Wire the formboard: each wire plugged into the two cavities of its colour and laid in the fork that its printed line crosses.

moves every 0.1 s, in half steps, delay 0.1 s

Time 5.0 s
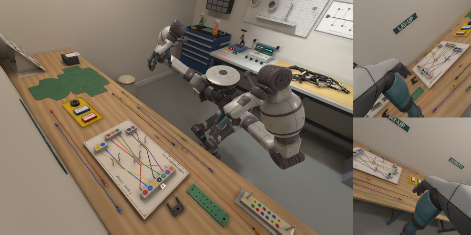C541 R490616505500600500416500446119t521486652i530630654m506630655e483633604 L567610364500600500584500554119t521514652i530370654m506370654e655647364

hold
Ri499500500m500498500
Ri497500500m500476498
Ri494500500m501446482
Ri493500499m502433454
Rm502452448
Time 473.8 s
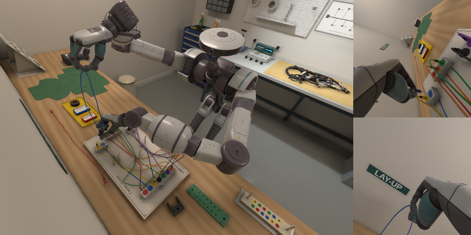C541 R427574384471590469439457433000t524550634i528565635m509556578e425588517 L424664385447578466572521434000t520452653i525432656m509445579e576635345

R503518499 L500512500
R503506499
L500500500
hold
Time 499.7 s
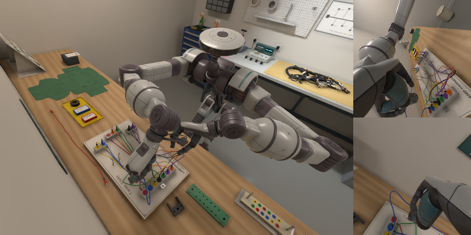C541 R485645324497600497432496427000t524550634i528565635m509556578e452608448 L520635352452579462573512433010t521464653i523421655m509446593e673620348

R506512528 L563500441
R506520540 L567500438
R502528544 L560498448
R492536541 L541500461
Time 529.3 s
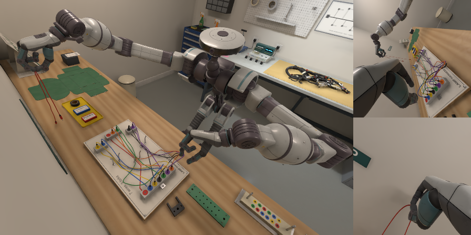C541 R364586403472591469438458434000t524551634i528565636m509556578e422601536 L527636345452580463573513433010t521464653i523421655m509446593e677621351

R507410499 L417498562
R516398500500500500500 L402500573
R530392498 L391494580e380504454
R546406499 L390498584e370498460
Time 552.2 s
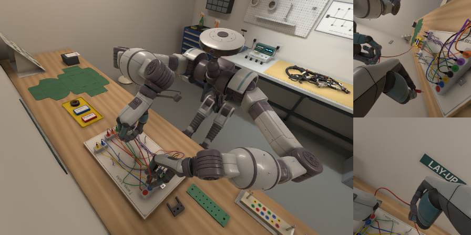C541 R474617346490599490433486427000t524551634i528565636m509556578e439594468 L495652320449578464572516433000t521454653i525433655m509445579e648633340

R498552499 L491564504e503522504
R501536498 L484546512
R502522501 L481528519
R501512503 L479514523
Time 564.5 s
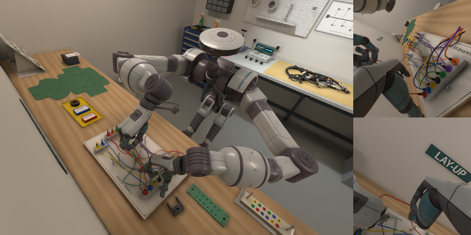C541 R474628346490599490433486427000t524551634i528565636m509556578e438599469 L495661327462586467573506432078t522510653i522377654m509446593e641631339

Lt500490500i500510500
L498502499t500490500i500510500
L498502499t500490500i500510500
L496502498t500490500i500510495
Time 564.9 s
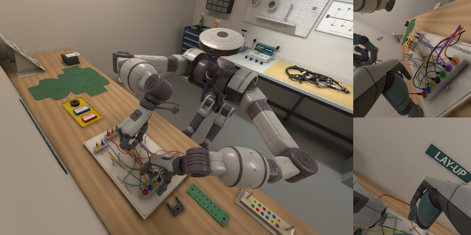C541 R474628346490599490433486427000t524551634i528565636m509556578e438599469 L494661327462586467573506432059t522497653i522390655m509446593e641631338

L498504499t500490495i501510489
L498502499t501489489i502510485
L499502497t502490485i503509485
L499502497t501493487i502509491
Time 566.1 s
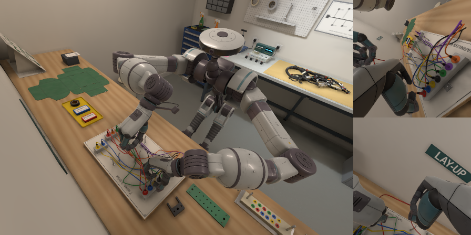C541 R474628346490599490433486427000t524551634i528565636m509556578e438599469 L493663326462586467573506432013t524466633i526420635m509446593e640632338

Lt501500500i500502500
L498504499t501495498i501506498m500500497
L496504498t500498500i500499500m499500500
L493508496i500498500
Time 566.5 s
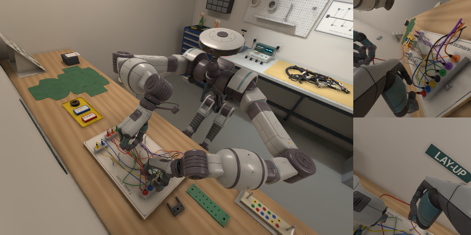C541 R474628346490599490433486427000t524551634i528565636m509556578e438599469 L493663326462586467573506432009t525464632i527424634m509446591e639632338

L491514495m500500502
L489518494
L490518493
L489518492
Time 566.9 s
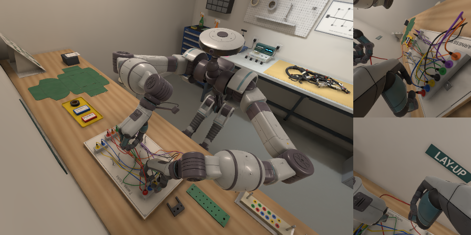C541 R474628346490599490433486427000t524551634i528565636m509556578e438599469 L491666325462586467573506432010t524463633i526420635m509446593e637634338

L489518492
L489520492498500499500
L489518492
L490516493
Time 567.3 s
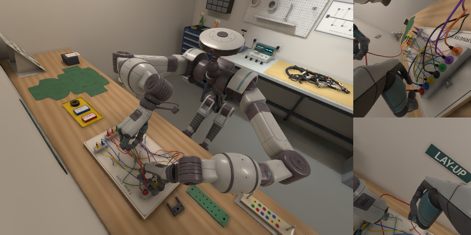C541 R474628346490599490433486427000t524551634i528565636m509556578e438599469 L489670323463586466573505432010t524463633i526420635m509446593e635635338

L493512496
L495508497
hold
L501502498
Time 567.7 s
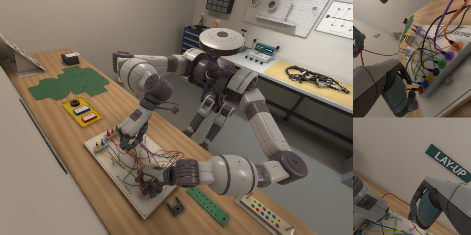C541 R474628346490599490433486427000t524551634i528565636m509556578e438599469 L487672322463586466573505432010t524463633i526420635m509446593e634636338

Lt500498500i500501500
Lt500494500i500504500
hold
Li500504500
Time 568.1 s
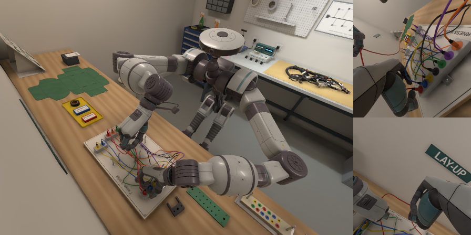C541 R474628346490599490433486427000t524551634i528565636m509556578e438599469 L487672322463586466573505432005t524460633i526423635m509446593e634636338

Lt500498500i500504500
Lt500498500i500504500
Lt500498500i501505500
Lt500497500i501505500
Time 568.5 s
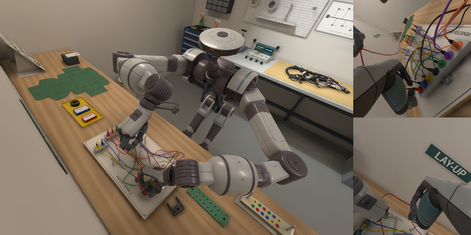C541 R474628346490599490433486427000t524551634i528565636m509556578e438599469 L487672322463586466573505432000t524456633i527427635m509446593e634636338

Lt500496500i501505500
Lt500496500i500505500
Lt500496500i500504500
Lt500496500i500499500
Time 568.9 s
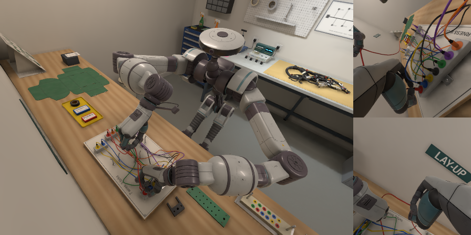C541 R474628346490599490433486427000t524551634i528565636m509556578e438599469 L487672322463586466573505432000t524453634i528433636m509446593e634636338

Lt500500499i500501500
Lt502492495i502509495m500500498
Lt502490494i502512494m500501496
Lt502489494
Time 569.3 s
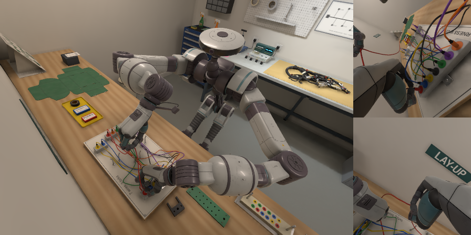C541 R474628346490599490433486427000t524551634i528565636m509556578e438599469 L487672322463586466573505432000t524453634i528433636m509446592e634636338

Lt502488493i502512493m500500496
Lt502487493m500500496
Li503513493m500500496
Lt502486492i503513492m500500497
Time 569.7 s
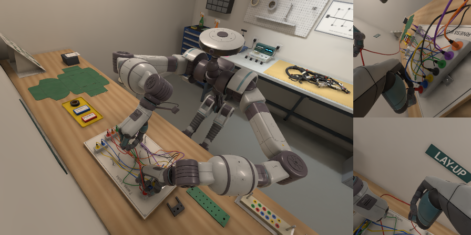C541 R474628346490599490433486427000t524551634i528565636m509556578e438599469 L487672322463586466573505432000t524452634i527433636m509446587e634636338

hold
Lt502485491i503514491m500499498
L500508500
L501514498t502484491i503515491m500499498
L501518498e500500500
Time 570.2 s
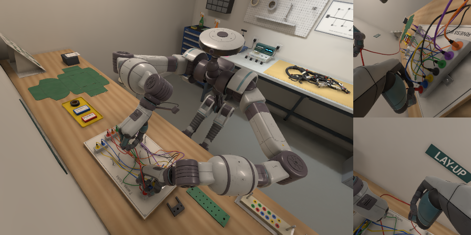C541 R474628346490599490433486427000t524551634i528565636m509556578e438599469 L487672322462586466573505432000t524452634i528433636m509445584e634636338

L500524496t503483490i503516490e500500500
L500528496
L500530496t505482490i503518488m500500499
L502530496
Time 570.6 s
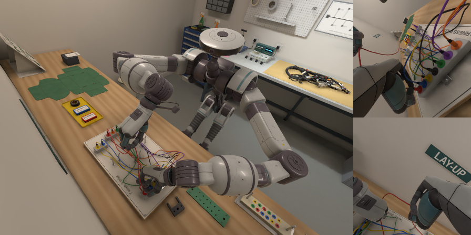C541 R474628346490599490433486427000t524551634i528565636m509556578e438599469 L488674322462586466573505432000t522452633i527432637m509445583e634636338

L502532496
L502538496t505481490i504520487m500500499
L500540496
Lt506481490i504521486m500500499
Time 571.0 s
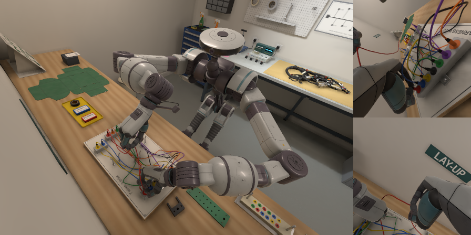C541 R474627346490599490433486427000t524551634i528565636m509556578e438599469 L488674322462586466573506432000t520451632i527432637m509445581e635637338

hold
Lt507480489i505522485m500500499
hold
L501536494
L500526496t506490495i503512492m500501503
L502516496t504506500i500495497m500500507
L501506498t502515503i498486499m500499509
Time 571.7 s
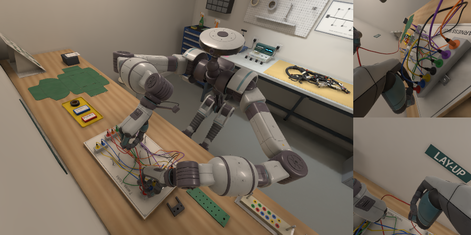C541 R474628346490599490433486427000t524551634i528565636m509556578e438599469 L488674322462586466573506432000t521451632i528431636m509445582e635637338

L503494499t503518504i497484500m500500508
L500480500t501513502i497488501m499500507
L502480501t501504499i499496500m499501506
L499484502m500500503
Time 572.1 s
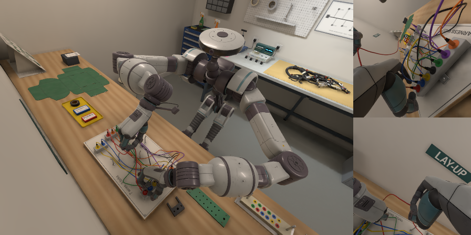C541 R474628346490599490433486427000t524551634i528565636m509556578e438599469 L488673322463586466573505432018t524468635i525415635m508445592e635636338

L500484500i500501500m501500500
L504478505m500500499
L512464511e514476499
L525438520
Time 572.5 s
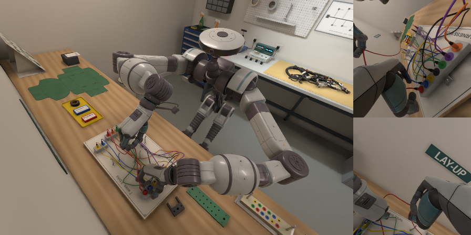C541 R474628346490599490433486427000t524551634i528565636m509556578e438599469 L489669322463586466573505432017t524468633i525416635m509446593e636634338

L545418526
L574416523
L597424518502500501500
L610434515501500503500
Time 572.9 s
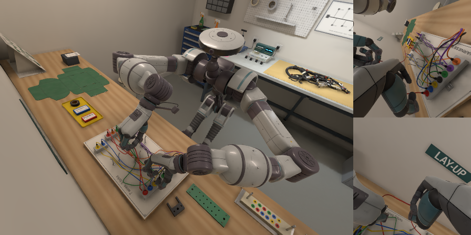C541 R474628346490599490433486427000t524551634i528565636m509556578e438599469 L500653327462586466573505432016t524468633i525416635m508446593e648627340

L615442518499500506500e614472536
L618450522499500511500e628472548
Re499496502 L613452522498498512500e626474556
L600464521499500511500
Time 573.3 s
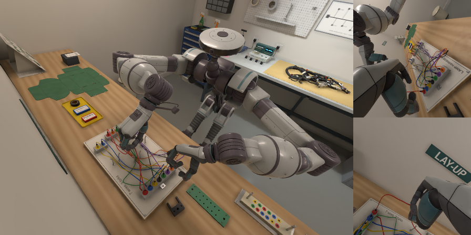C541 R474628346490599490433486427000t524551634i528565636m509556578e438599469 L523641331458583464573508432016t524468633i525416635m508446593e673622349

L577470516499500511500
L551484511499500506500
L529490504
L512496502
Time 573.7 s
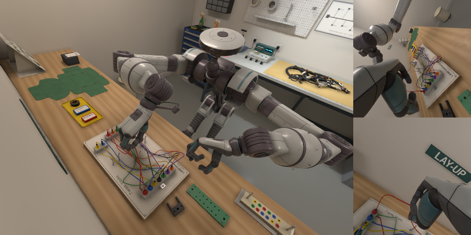C541 R474628346490599490433486427000t524551634i528565636m509556578e438599469 L538635334453580462573512433016t524468633i525416635m508446593e687619357

hold
hold
hold
hold
R504502500
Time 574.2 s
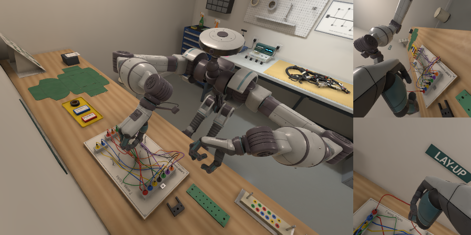C541 R474628346490599490433486427000t524551634i528565636m509556578e438599469 L539635334453580463573512433016t524468633i525416635m508446593e687619357

R514508503501500498500
R533516506505500496500
R559530509506500494500
R580538511508500493500
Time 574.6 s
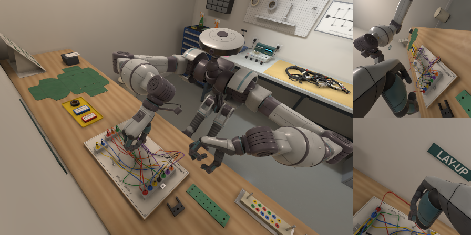C541 R481631347493599492433489427000t524551634i528565636m509556578e439600466 L538635334453580463573512433016t524468633i525416635m508446593e687619357

R585544511508500493500
R574542514508500493500 L500500500499500502500
R548546521
R523542526504500497500
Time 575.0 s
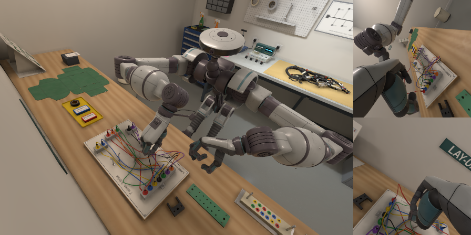C541 R496640350497600497432496427000t524551634i528565636m509556578e442603461 L539635334452580463573512433016t524468633i525416635m508446593e687619357

R504534522
R500522516
R501512507
hold
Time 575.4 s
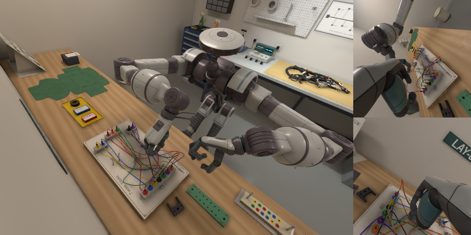C541 R496645354497600498432496427000t524551634i528565636m509556578e441606462 L538635334452579462573512432016t524468633i525416635m508446593e687619357

hold
hold
hold
R508512511
R515524519
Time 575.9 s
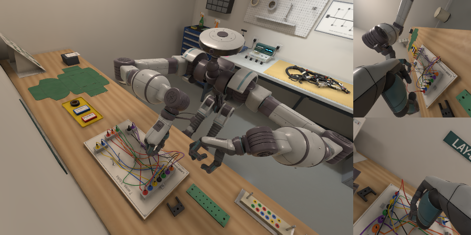C541 R496645354497600498432497427000t524551634i528565636m509556578e441606463 L538635334452579462573512432016t524468633i525416635m508446593e687619357

R516536525
R513540523
R508540518
R503532511
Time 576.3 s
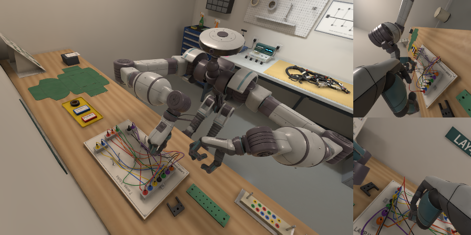C541 R500653359497600498432496427000t524551634i528565636m509556578e439610464 L539635334452579462573512432016t524468633i525416635m508446593e687619357

R500518504
hold
hold
R502500501
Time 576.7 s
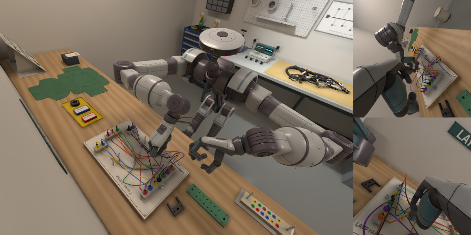C541 R500656360497600498432497427000t524551634i528565636m509556578e439611464 L538635334452579462573512433016t524468633i525416635m508446593e687619357

hold
hold
hold
R499514502
R497528505
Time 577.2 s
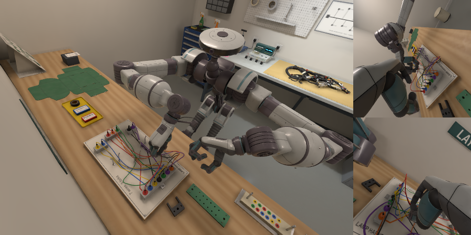C541 R500657360497600498432497427000t524551634i528565636m509556578e439612464 L539635334452579462573512432016t524468633i525416635m508446593e687619357

R495540509
R493542512
R490544515
R485540519
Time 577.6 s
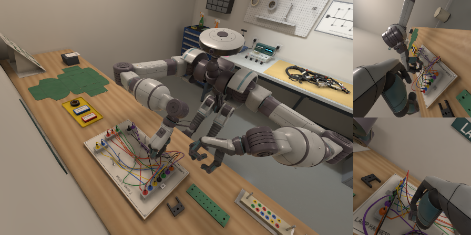C541 R498666362497600498432497427000t524551634i528565636m509556578e437616467 L538635334452579463573512432016t524468633i525416635m508446593e687619357

R483540523
R483538523
R485532519
R490524515t504522486
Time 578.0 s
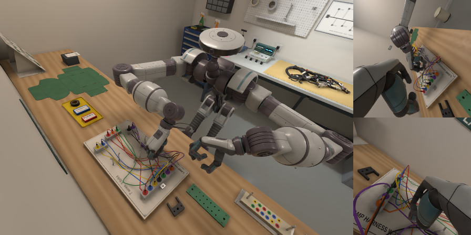C541 R495673367497600498432497427000t524551634i528565636m509556578e435621472 L538635334452579462573512432016t524468633i525416635m508446593e687619357

R494514508t502511493i502490493m500500503
Rt500488504i498512503m500499507
Rt497475506i496525506m500499513
Rt499469506i496528506
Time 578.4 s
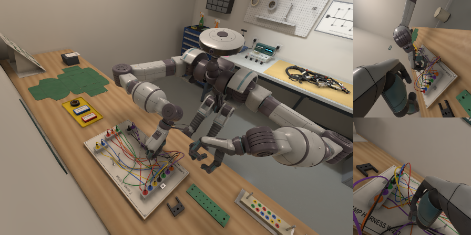C541 R494675368497600498432497427003t523542637i526575639m509554586e434622473 L538635334452579462573512433016t524468633i525416635m508446593e687619357

Rt499479503i497521503m499500507
Rt501490500
Rt500497500m500500501
Rt499499500
